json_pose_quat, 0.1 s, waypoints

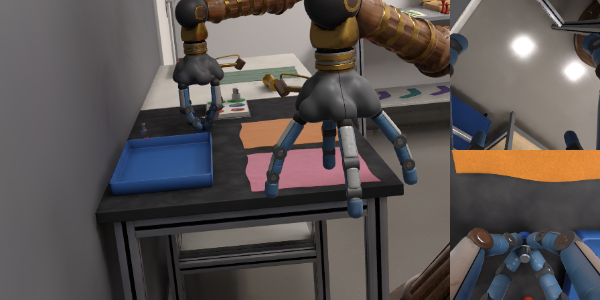R 706 -160 836, 0 0 -100, 70 72 0, 16, tips 0 -18 178, 17 0 179, 0 17 179, -18 0 178. L 473 528 890, 0 0 -100, 0 -100 0, 195, tips 0 110 179, 110 0 179, 0 -110 179, -110 0 179. Base. Camera 644 1527 1255, 1 -96 -28, -100 2 -9
{"right": {"position": [0.706, -0.160, 0.836], "rotation": [0.000, 0.377, 0.926, -0.002], "gripper": 0.016, "thumb": [0.000, -0.018, 0.178], "index": [0.017, 0.000, 0.179], "middle": [0.000, 0.017, 0.179], "ring": [-0.018, 0.000, 0.178]}, "left": {"position": [0.473, 0.528, 0.890], "rotation": [0.001, 1.000, 0.000, -0.001], "gripper": 0.195, "thumb": [0.000, 0.110, 0.179], "index": [0.110, 0.000, 0.179], "middle": [0.000, -0.110, 0.179], "ring": [-0.110, 0.000, 0.179]}, "base": [0.000, 0.000, 0.000]}

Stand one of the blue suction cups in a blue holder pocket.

{"right": {"position": [0.706, -0.159, 0.837], "gripper": 0.001, "thumb": [0.000, -0.009, 0.173], "index": [0.003, 0.000, 0.171], "middle": [0.000, 0.002, 0.170], "ring": [-0.004, 0.000, 0.171]}, "left": {"rotation": [0.001, 1.000, 0.000, 0.000]}}
